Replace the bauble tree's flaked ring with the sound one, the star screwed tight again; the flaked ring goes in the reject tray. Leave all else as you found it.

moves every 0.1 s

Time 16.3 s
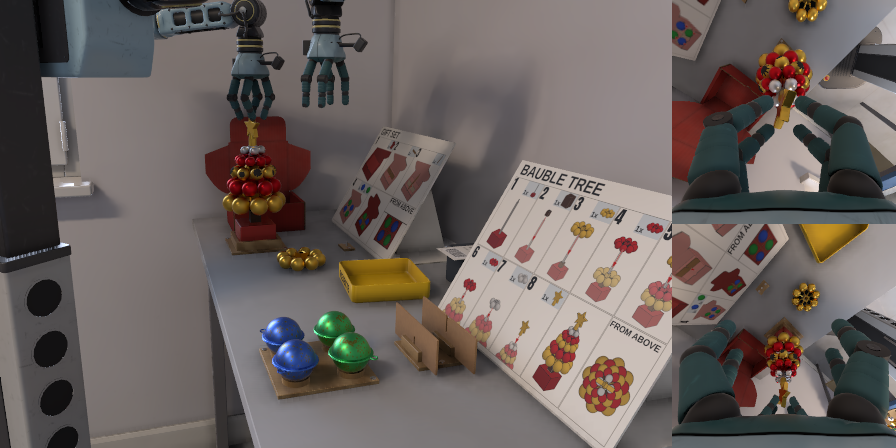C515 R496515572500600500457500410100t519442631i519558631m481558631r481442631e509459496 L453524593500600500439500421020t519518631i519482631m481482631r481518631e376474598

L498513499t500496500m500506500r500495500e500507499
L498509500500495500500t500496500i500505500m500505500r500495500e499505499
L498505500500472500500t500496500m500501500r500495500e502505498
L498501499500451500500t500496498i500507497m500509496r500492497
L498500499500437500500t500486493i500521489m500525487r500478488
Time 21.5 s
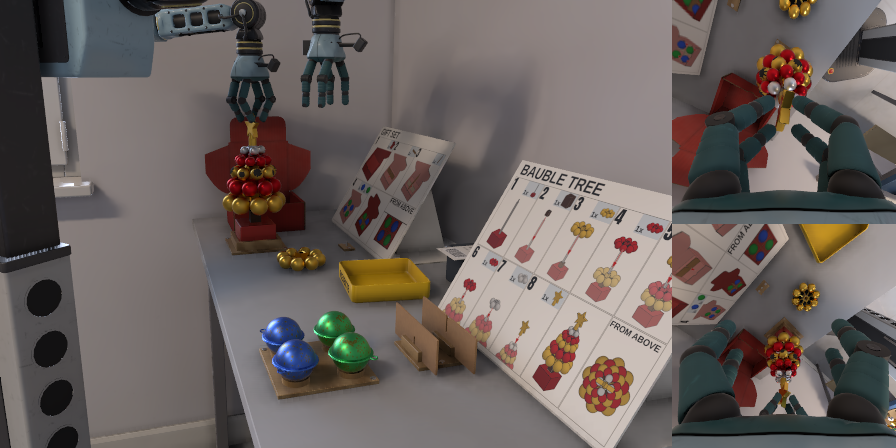C515 R496515572500600500457500410100t519442631i519558631m481558631r481442631e509459496 L453526593500600500430500429015t519515631i519484631m481484631r481515632e376476598

L498509499500495500500t500495500i500505500m500505500r500495499
L498505500500472500500t500501500i500505500m500500499r500496500
L498502500500451500500t500495498i500507497m500509497r500492497
L498500500500437500500t500485493i500521489m500524488r500478489
L498500500500429500500t500477487i500530480m500534478r500469479
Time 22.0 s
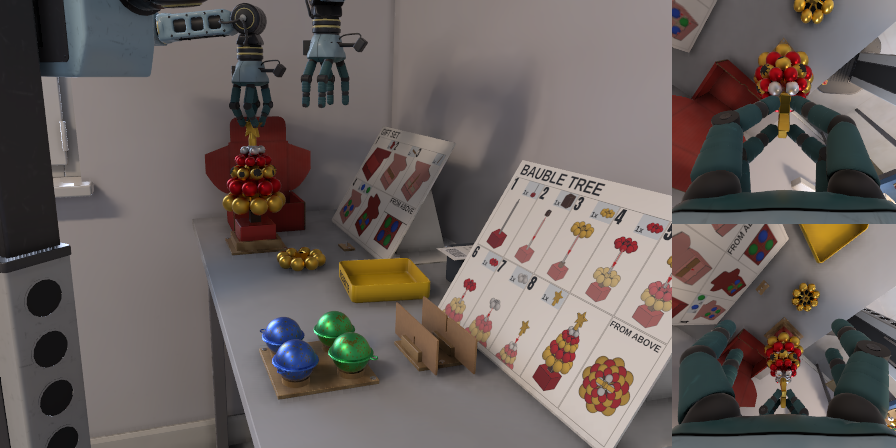C515 R496515572500600500457500410100t519442631i519558631m481558631r481442631e509459496 L453528593500600500462500407007t519512631i519489630m481487631r481510631e376477597

L498499500500426500500t500479488i500528482m500532480r500470480e502509497
L498499499500425500500t500480490i500527484m500530482r500471482
L498499499501425500500i500527483
L498499499501426500500t500480490i500528483m500531481r500471481
L498499500501426500500
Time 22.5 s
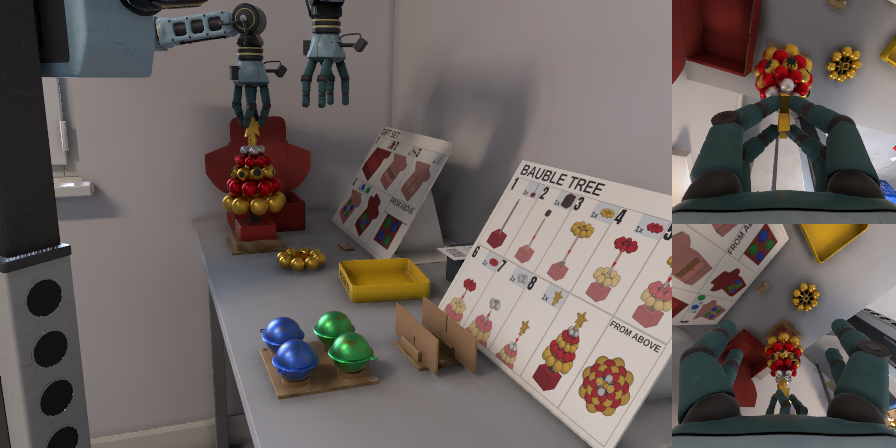C515 R496515572500600500457500410100t519442631i519558631m481558631r481442631e509459496 L453528593500600500564500423005t519511630i519490630m481488630r481510630e376481596

L498499500500426500500
L498499500500425500500
L498499499500425500500e503510495
L498499499500427500500t500485493i500521488m500524487r500477487
L498499499500435500500t500495498i500508497m500508497r500492497
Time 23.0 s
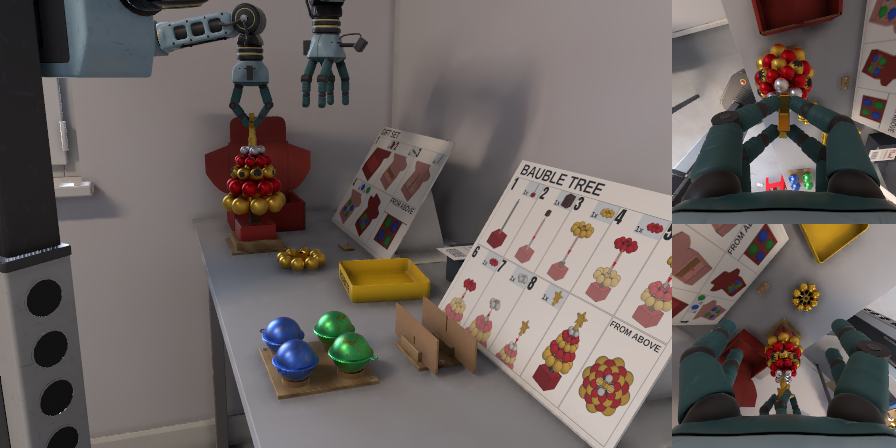C515 R496515572500600500457500410100t519442631i519558631m481558631r481442631e509459496 L453528593500600500598500520006t519511630i519490630m481488630r481510630e377484595

L498499499500446500500t500501500i500499500m500499500r500501500
L498497499500465500500t500503500i500497500m500497500r500503500
L498494499500483500500t500504500i500495500m500496500r500504500
L498489500500503500500
L498486500500520500500
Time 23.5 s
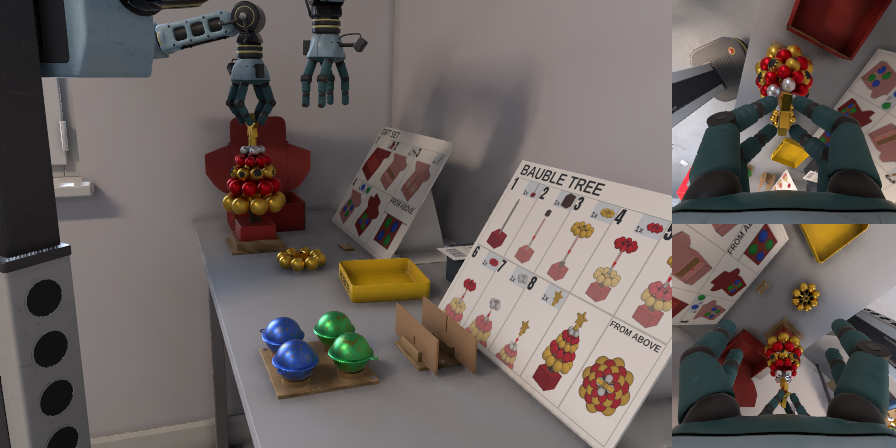C515 R496515572500600500457500410100t519442631i519558631m481558631r481442631e509459496 L453526593500600500578500563015t519516630i519485630m481484631r481514631e377485594

L499488500500541500500i500498500m500499500r500503500e501482505
L499492500500558500500t500501500i500498500m500499500r500504500e501482505
L498495500500569500500t500502500m500498500e500486504
L498498499500574500500t500502501i500498501e499489503
L498498499500575499500
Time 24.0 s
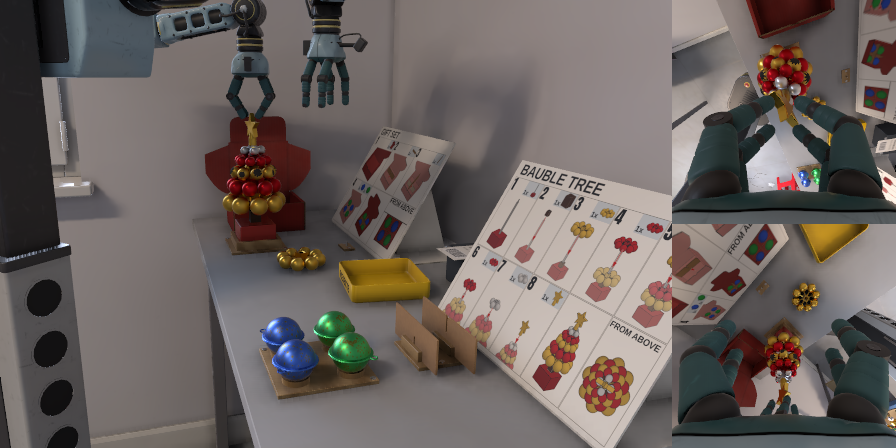C515 R496515572500600500457500410100t519442631i519558631m481558631r481442631e509459496 L453523593499600500599501489020t519518631i519482630m481482631r481518631e377479596

L498499499500575499500
L499499500500575499500
L498500500500575500500
L498499500500575500500
L498499500500575500500
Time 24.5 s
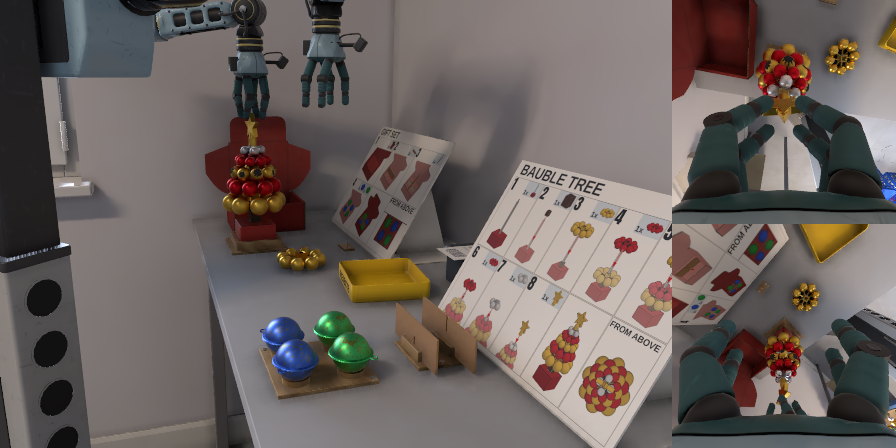C515 R496515572500600500457500410100t519442631i519558631m481558631r481442631e509459496 L453523593500600500536500407022t519519631i519481631m481481631r481519631e377476597

L498499499500575499500e500497501
L498500499500574499500
L499504499500568500500
L499508500500559500500t500495500i500505500m500504500r500496500
L499512500500541500500
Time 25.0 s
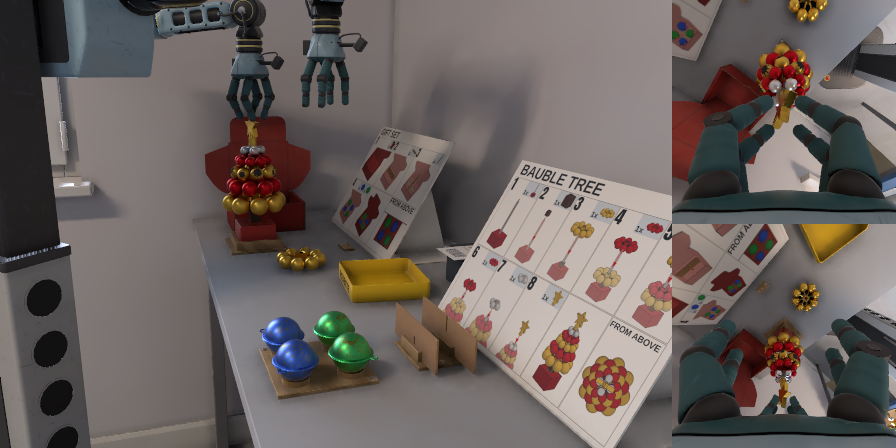C515 R496515572500600500457500410100t519442631i519558631m481558631r481442631e509459496 L453524593500600501439501421020t519518631i519482631m481482631r481518631e376474598

L498513500499524500500t500494500i500505500m500504500r500496500
L498509499t500495500i500505500m500504500r500496500
L498505500500503500500t500500499i500504500m500504500r500496500
Lm500499500r500496500
Lt500489495i500515493m500514494r500487494
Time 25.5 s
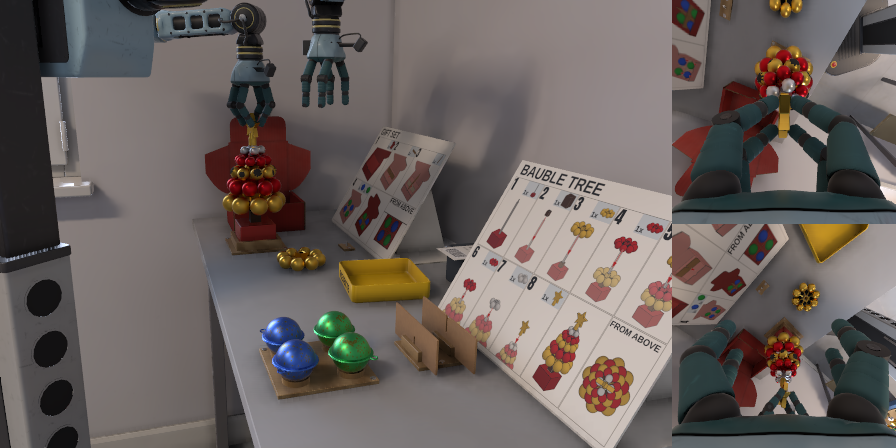C515 R496515572500600500457500410100t519442631i519558631m481558631r481442631e509459496 L453528593500600500424500435010t519514631i519488631m481486631r481512631e376475598

L498500499t500479490i500527484m500527485r500475485
Lt500474487i500534477m500534478r500468478
L498499499500492500500t500476488i500533478m500532480r500469480
L498499499500477500500t500477488i500532478r500471481
L499499499500459500500t500478489i500532479m500531481
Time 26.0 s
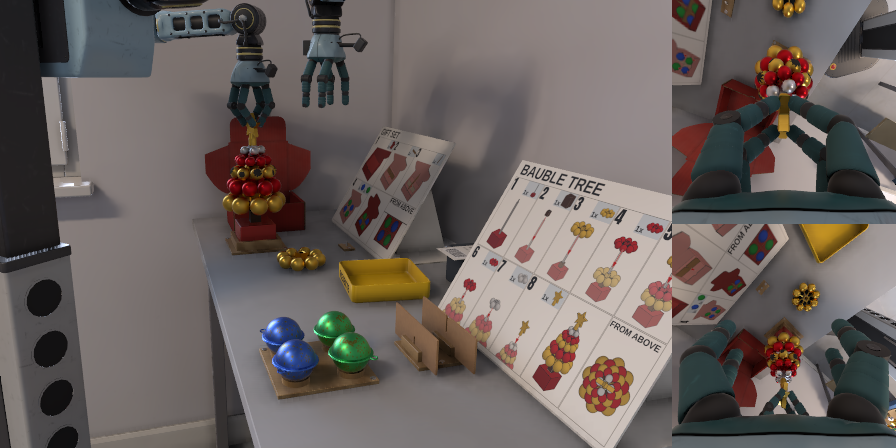C515 R496515572500600500457500410100t519442631i519558631m481558631r481442631e509459496 L453528593500600500430500429005t519511630i519490631m481488630r481510630e376476598

L499499500500443500500t500479489i500531480m500530482r500472482
L498499500500433500500m500529482r500472483e502506498
L498499500500428500500t500480490i500530481
L498499499500426500500m500529483r500473483
L498499500500425500500
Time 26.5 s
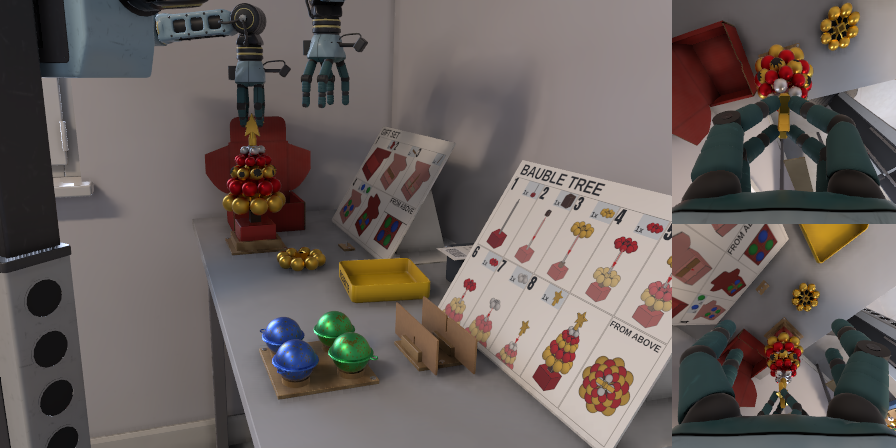C515 R496515572500600500457500410100t519442631i519558631m481558631r481442631e509459496 L453528593500600500515500401005t519511630i519490631m481488630r481510630e376478597

L498499500500425500500e503507497
L498499500500425501500
L498499499500426501500
L498499499500426500500
L498499499500426500500e502510496
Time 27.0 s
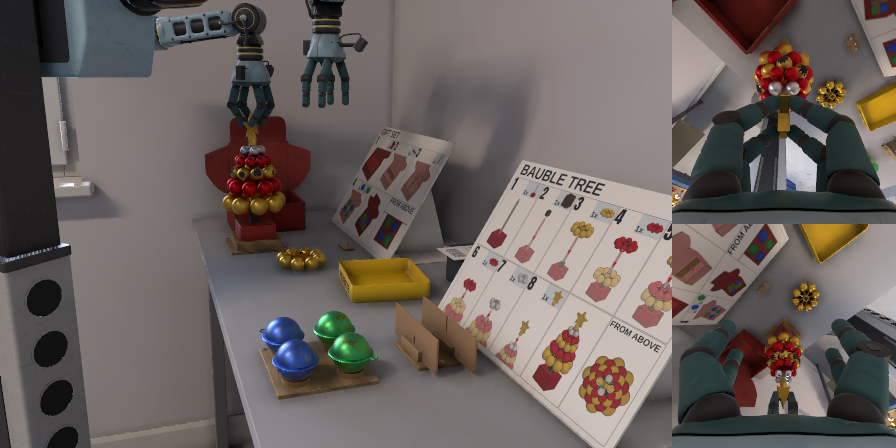C515 R496515572500600500457500410100t519442631i519558631m481558631r481442631e509459496 L453528593500600500594500467005t519511630i519490631m481488630r481510630e376480596

L498499500500425500500
L498499500500430501500t500490496i500516492m500515493r500486493
L498499499500439501500t501500500i500501500m500501500r500500499
L498498499500455500500t500502500i500498500m500498500r500502500
L498495499500474500500t500504500i500496500m500496500r500504500
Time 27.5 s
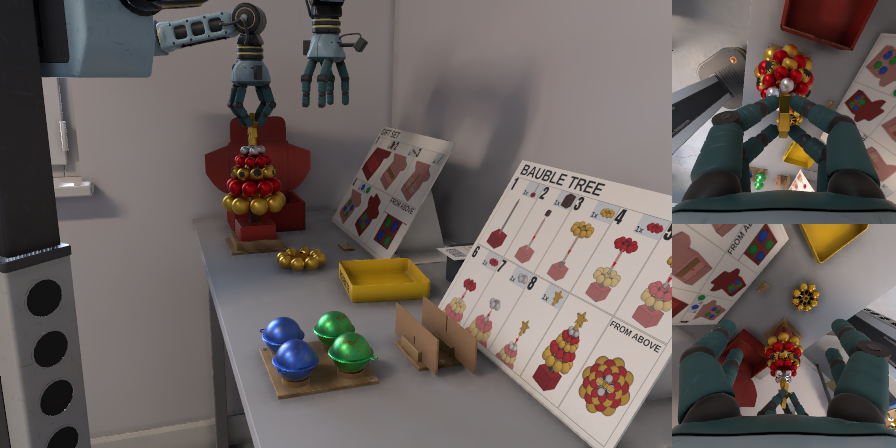C515 R496515572500600500457500410100t519442631i519558631m481558631r481442631e509459496 L453528593500600500582500557009t519513631i519488631m481487631r481512630e377484595

L498491500500494500500t500503500i500496500m500496500r500503500
L498487500500512500500i500497500
L499487499500531500500i500497500m500499500
L499490499500550500500t500502500i500497500m500499500r500502501
L499494499500564500500i500497500m500499500r500503501
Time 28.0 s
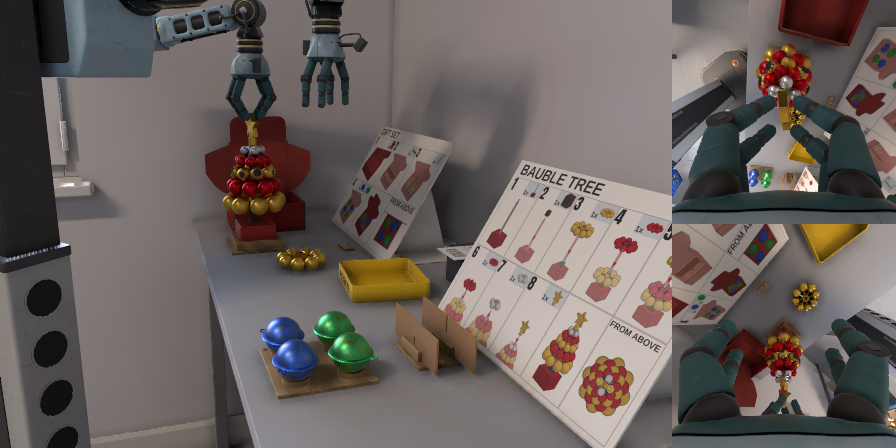C515 R496515572500600500457500410100t519442631i519558631m481558631r481442631e509459496 L453524593499600500592500540017t519517631i519483631m481483631r481515630e377481596

L498497500500572500500t500502500m500498500e499493502
L498498500500574499500r500502500
L498499499499575499500r500502500
L498499499499575500500
L498499500500575500500
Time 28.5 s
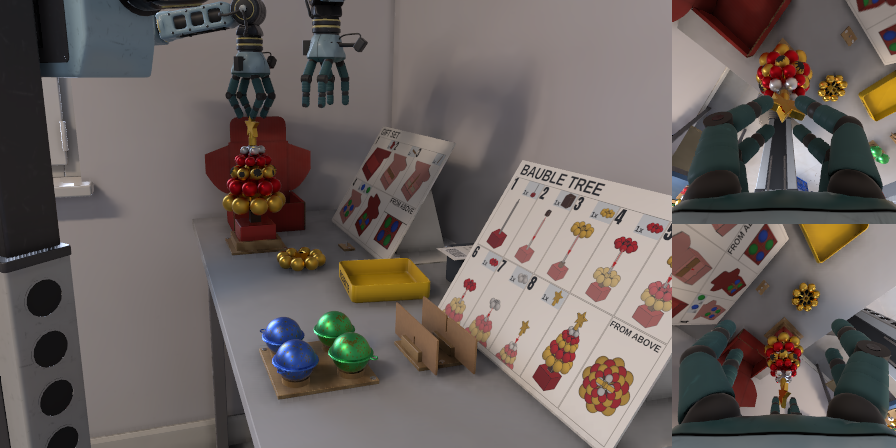C515 R496515572500600500457500410100t519442631i519558631m481558631r481442631e509459496 L453523593500600500579500439021t519519631i519481631m481481631r481519631e377478597

L498500500500575500500
L498499500500575499500
L498499500500575499500
L498499500500575499500e500497501
L498502499500571500500
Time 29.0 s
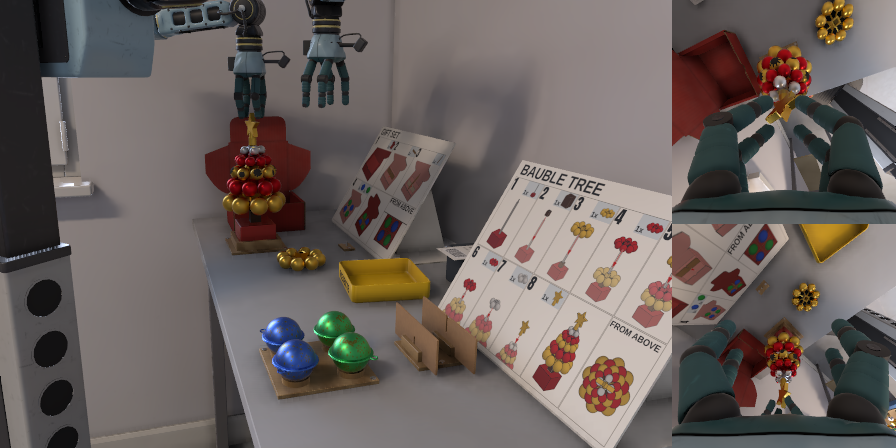C515 R496515572500600500457500410100t519442631i519558631m481558631r481442631e509459496 L453523593500600500482501402021t519519631i519481631m481481631r481519631e376475598

L499506499500565500500
L499510499500550500500t500496500i500505500m500504500r500496500
L499513500500532500500
L498511500500508500500t500496500i500505500r500496500
L498507500500484500500t500496500i500505500m500504500r500496500
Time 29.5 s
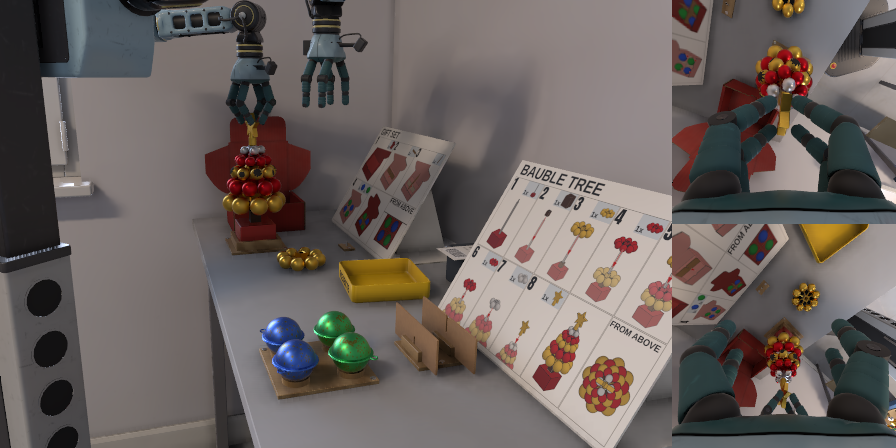C515 R496515572500600500457500410100t519442631i519558631m481558631r481442631e509459496 L453527593500600500426500433013t519515631i519486631m481484631r481516631e376475598

L498502499500461500500t500501500i500504500m500499500r500496500
L499501499500443500500i500503500r500496500
L499500499500432500500t500494498i500508497m500508497r500493497
L498500500500427500500t500482492i500523487m500526488r500478488e501509497
L498499500500426500500t500473486i500535475m500538477r500467477
